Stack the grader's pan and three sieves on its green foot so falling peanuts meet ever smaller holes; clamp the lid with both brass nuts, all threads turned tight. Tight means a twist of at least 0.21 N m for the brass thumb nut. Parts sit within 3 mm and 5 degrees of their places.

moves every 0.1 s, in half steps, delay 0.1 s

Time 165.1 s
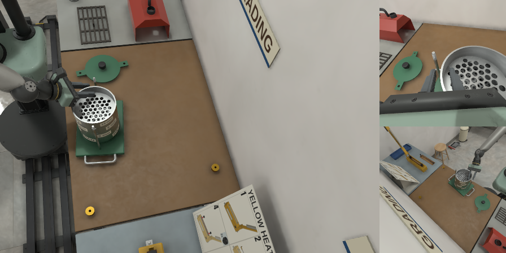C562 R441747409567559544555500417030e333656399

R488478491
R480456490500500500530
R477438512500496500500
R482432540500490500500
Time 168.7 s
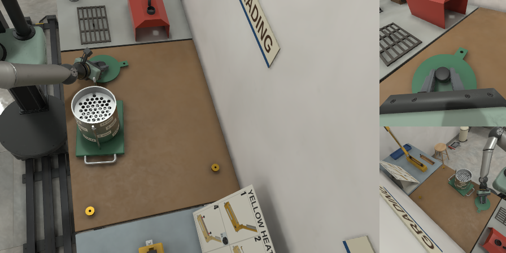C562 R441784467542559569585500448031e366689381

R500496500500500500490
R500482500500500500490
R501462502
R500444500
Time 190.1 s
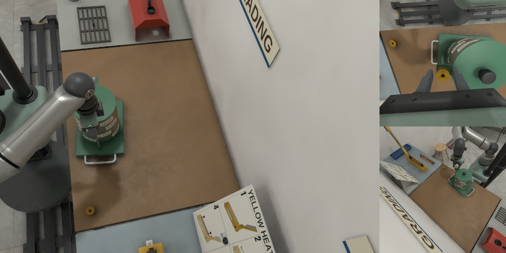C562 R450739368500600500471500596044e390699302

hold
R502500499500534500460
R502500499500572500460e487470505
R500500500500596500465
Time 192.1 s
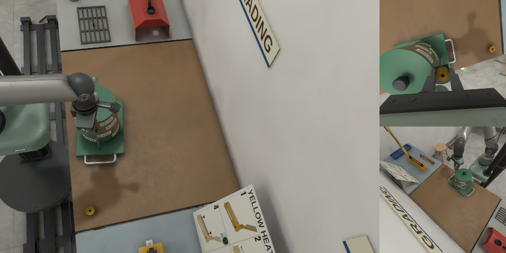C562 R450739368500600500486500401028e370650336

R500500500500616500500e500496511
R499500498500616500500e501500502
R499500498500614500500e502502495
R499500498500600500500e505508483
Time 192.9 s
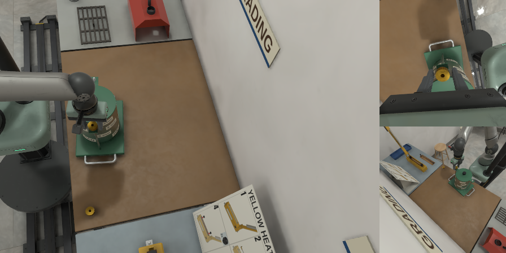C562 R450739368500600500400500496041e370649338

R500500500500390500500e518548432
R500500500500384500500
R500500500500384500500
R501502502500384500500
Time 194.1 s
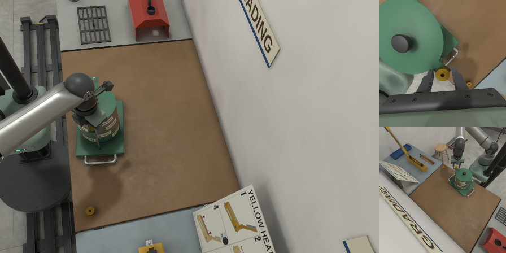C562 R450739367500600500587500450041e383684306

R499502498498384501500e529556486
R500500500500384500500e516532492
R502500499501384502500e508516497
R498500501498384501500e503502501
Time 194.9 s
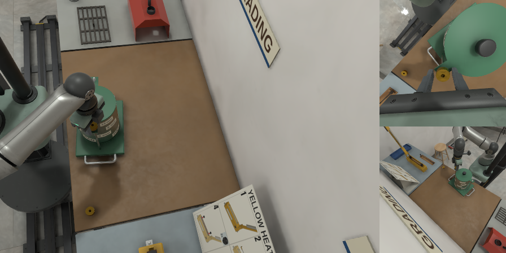C562 R450739367500600500530500595041e389696303

R500500500500418500500
R502500499500454500500
hold
R498500501500498500500
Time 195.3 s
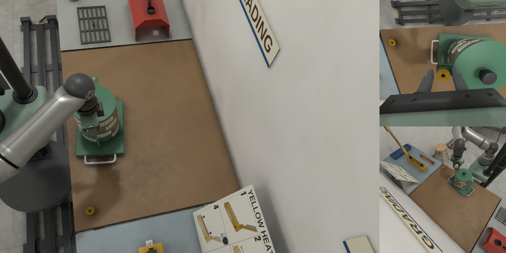C562 R450739367500600500471500596041e390698302

hold
R500500500500506500460
R500500500500536500500
R500500500500568500500
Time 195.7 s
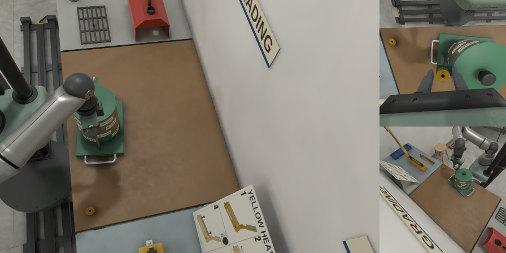C562 R450739368500600500471500596032e389698302

R500500500500594500500
R500500500500610500500e476448515
R500500500500614500500
R501500497500616500500
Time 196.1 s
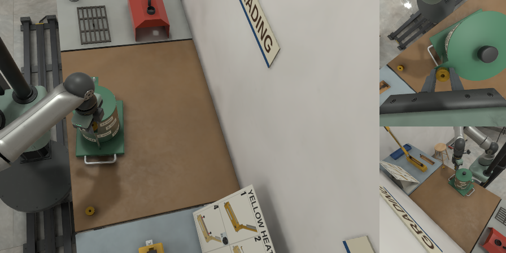C562 R450739368500600500537500593029e385689305

R499500498500616500500e477444525
R499500498500616500500
R499500498500616500500
R499500498500616500500
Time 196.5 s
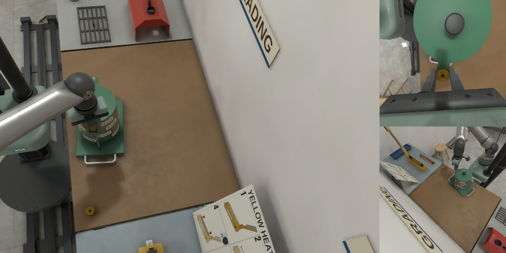C562 R450739368500600500596500529029e380676310

R499500498500616500500
R499500498500616500500
R499500498500616500500
R499500498500616500500
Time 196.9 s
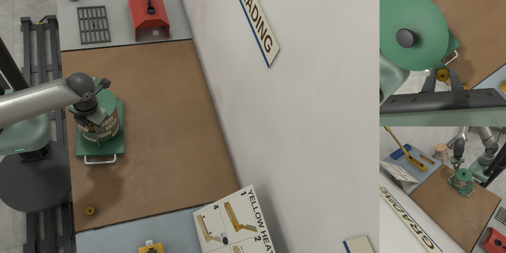C562 R450739368500600500583500444029e375662321

R499500498500616500500
R499500498500616500500
R499500498500616500500
R499500498500616500500e493478541
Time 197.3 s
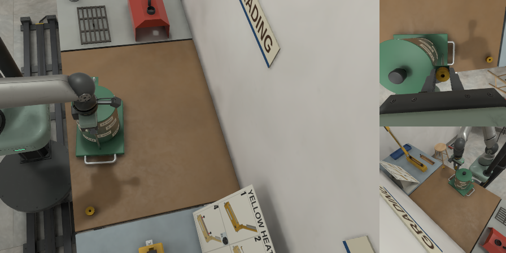C562 R450739368500600500508500400029e371651334

R499500498501616502500e497494516
R499500498501616502500e499500504
R500500500500616500500e501498502
R500500500500612500500e501500497
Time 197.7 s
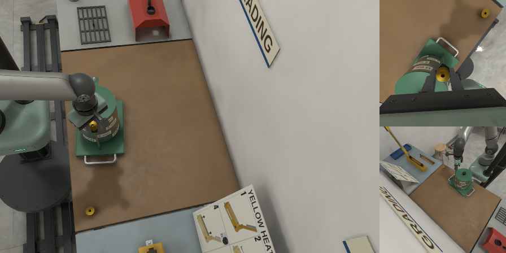C562 R450739368500600500427500432029e370648340

R500500500500600500500e502504493
R500500500500578500512e500500500
R500500500500514500500
R500500500500448500500
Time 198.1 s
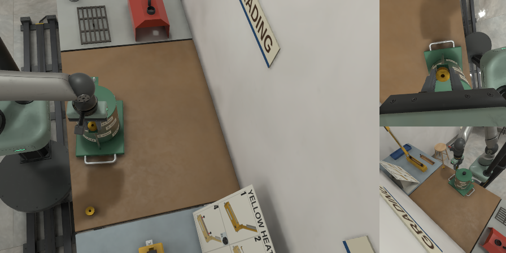C562 R450739367500600500400500499040e370648340

R499500498500408500500
R500500500500390500500e516546433
R500502500500384500500
R500502500500384500500
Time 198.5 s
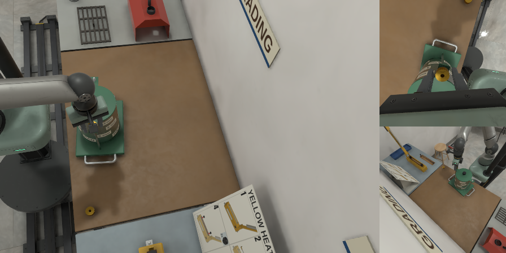C562 R450739368500600500418500443041e372655330

R498500501500384500500
R500500500500384500500e524560447
R502500499500384500500
R500500500500384500500
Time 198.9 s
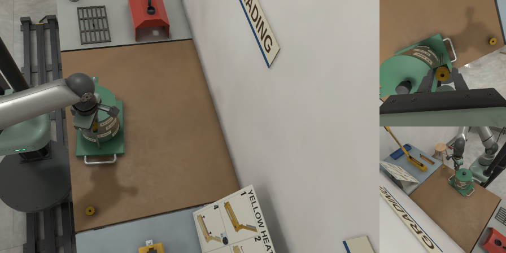C562 R450739367500600500493500400041e376667317

R499500503500386500500e527560463
R501502502500384500500
R500502500500384500500e528560471
R500500500500386500500
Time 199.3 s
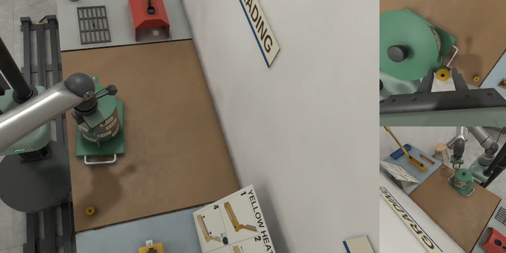C562 R450739368500600500574500433041e381680308

R500500500500384500500e527556482
R500500500498384501500
R500502500498384501500
R500502500500384500500e513526495
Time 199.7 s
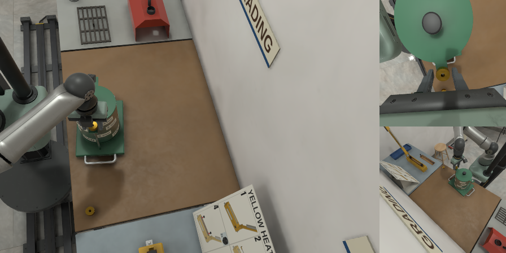C562 R450739367500600500599500515041e387692303

R500500500500384500500e504508499
R500500500500384500500e502504499
R500500500500384500500e500500500
R500500500500386500500e500500500
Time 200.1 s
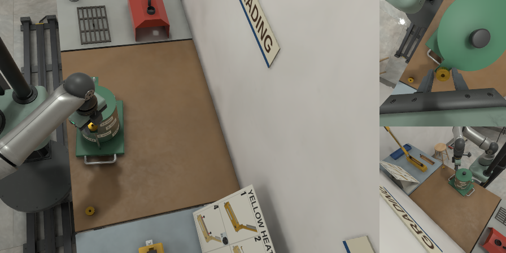C562 R450739368500600500550500586041e389696303

R498500501500400500500e497492503
R500500500500418500500
R500500500498452501500
hold
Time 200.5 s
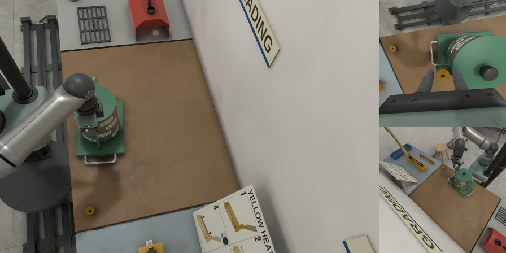C562 R450739368500600500476500597041e388696302

hold
hold
R500500500500536500460
R500500500500572500500
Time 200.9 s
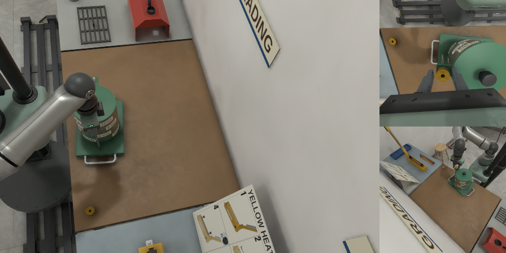C562 R450739368500600500470500595041e389697303

R500498500500596500500
R499498498500610500500e475450513
R499498498499614498500
R500498500500616500500
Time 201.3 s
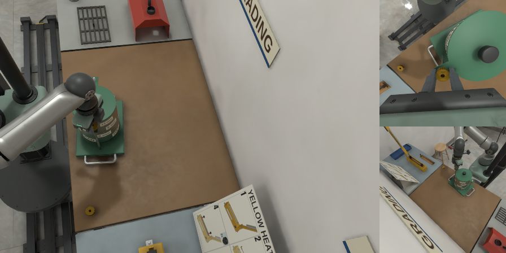C562 R450739368500600500537500593028e385687305

R500498500500616500500
R500498500499616498500e475444530
R499498498500616500500
R499498498500616500500
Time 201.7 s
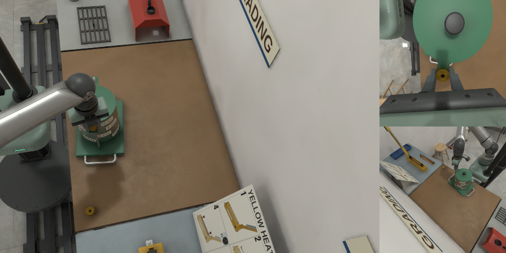C562 R450739368500600500596500529028e379674311

R499498498500616500500
R500498500498616501500
R500498500498616501500
R499498498498616501500
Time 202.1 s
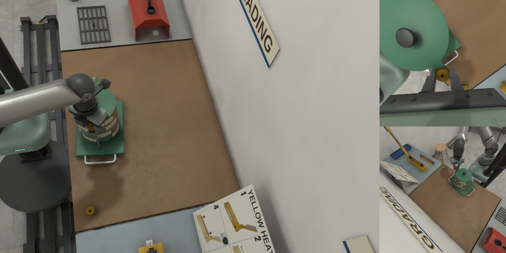C562 R450739368500600500583500444028e374662322

R499498498498616501500
R499500498498616501500
R499498498498616501500e488464562
R499498498498616501500e494482532
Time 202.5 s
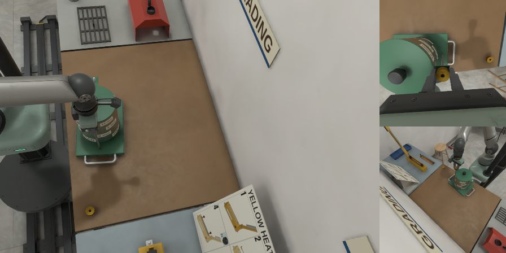C562 R450740368500600500508500400028e371651336

R499498498498616501500e498492513
R499498498500616500500e501498504
R499498498500616500500e501498502
R499498498500612500500e501500502
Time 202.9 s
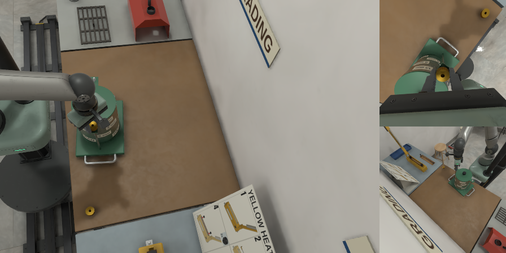C562 R450740368500600500427500432028e370648340

R499498498500600500500e501502497
R499498498500578500513e502508487
R499498498500514500500
R500498500500448500500e510526456
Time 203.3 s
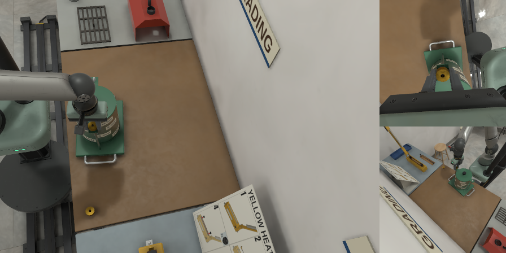C562 R450740368500600500400500499030e370648339

R501500502500408500500
R500502500500390500500
R500502500500384500500
R500500500500384500500e522558437
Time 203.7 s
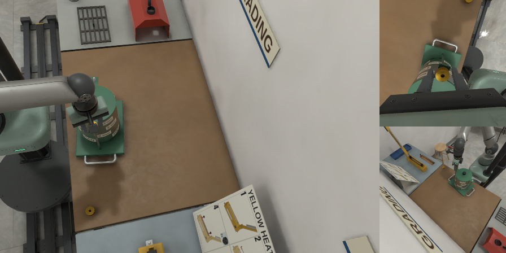C562 R450739367500600500418500443041e372656328

R500500500500384500500
R500500500500384500500
R500500500500384500500e524560455
R500502500500384500500
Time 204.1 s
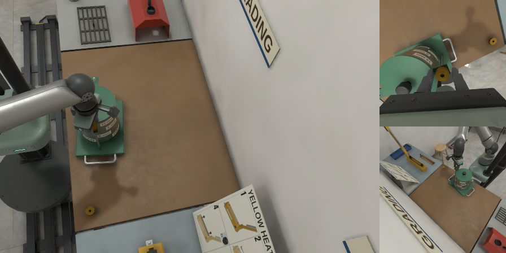C562 R450739367500600500493500400041e377668315

R500502500500384500500e528562465
R500500500498384501500
R500500500500384500500e527558475
R501500502500384500500
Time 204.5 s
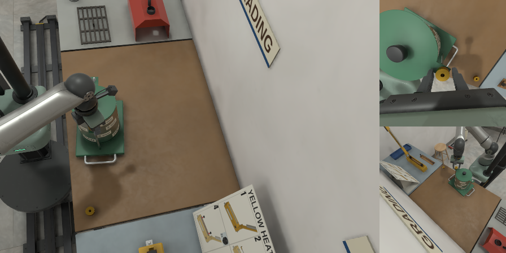C562 R450739367500600500574500432041e382682307

R500502500500384500500e526556482
R498502501500384500500
R500500500500384500500
R500500500498384501500e512518498
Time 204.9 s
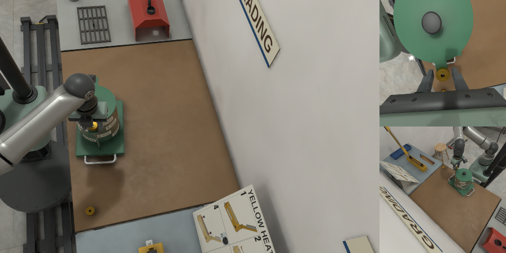C562 R450740367500600500599500515041e387694303

R500500500498384501500e499494503
R500500500500384500500e499496503
R500500500500384500500e500500500
R500500500500388500500e500498500
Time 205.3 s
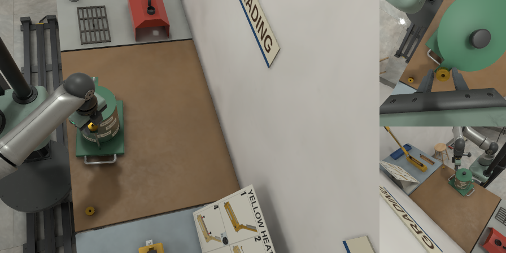C562 R450739367500600500550500587041e388696303

R500500500500400500500e500500500
R500500500500418500500
R500500500500452500500
hold
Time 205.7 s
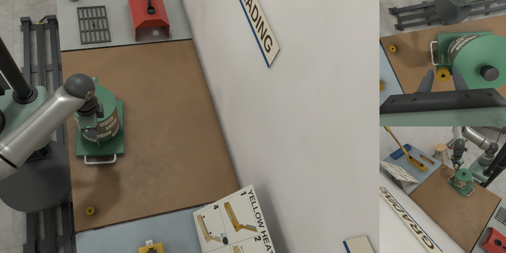C562 R450739367500600500477500597041e389697302

hold
hold
R500500500498534501460
R500500500500572500500
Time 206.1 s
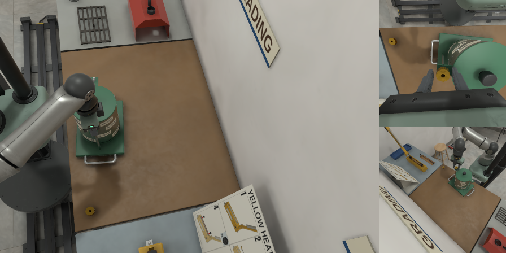C562 R450739367500600500470500595041e389698302

R500500500500596500500e480458509
R500500500500610500500
R500500500500616500500e476448517
R500500500500616500500
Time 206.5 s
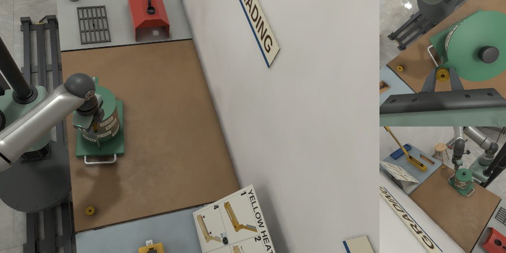C562 R450740368500600500537500593029e385688305

R499500498500616500500
R499500498500616500500
R499500498500616500500e476444534
R499500498500616500500
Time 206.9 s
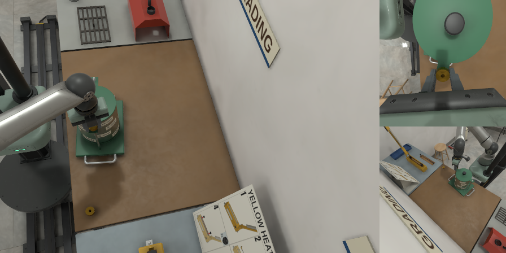C562 R450740368500600500596500529029e380676311

R499500498498616501500
R499500498498616501500
R499500498498616501500
R499500498498616501500
